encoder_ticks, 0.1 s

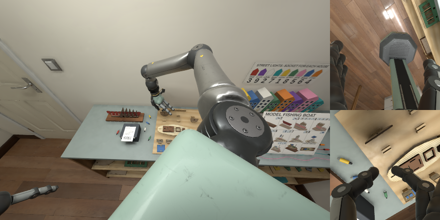R joints 97 57 -121 85 -76 5 -73, 478 -469 143, -17 -9 -98, -97 -16 19, 20, tips 0 -19 145, 23 100 131, 0 18 147, -23 102 129. L joints 125 45 -122 127 -71 15 -103, 432 222 303, 0 0 -100, 0 -100 0, 126, tips 0 76 145, 23 -74 147, 0 -74 147, -23 -74 147. Torso joints 842. Base. Head -51 49. Camera 105 -62 766, 41 -51 -75, -78 -63 0
3148,2702,670,3018,1183,2109,1219,20,0,-19,145,23,100,131,0,18,147,-23,102,129,3467,2565,658,3491,1242,2221,878,126,0,76,145,23,-74,147,0,-74,147,-23,-74,147,842,0,0,2048,1469,2602

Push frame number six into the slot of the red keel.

3156,2793,672,3062,1168,2087,1270,20,0,-19,145,23,103,129,0,18,147,-23,103,129,3467,2565,657,3490,1242,2220,878,126,0,76,145,23,-74,147,0,-74,147,-23,-74,147,842,0,0,2048,1470,2602
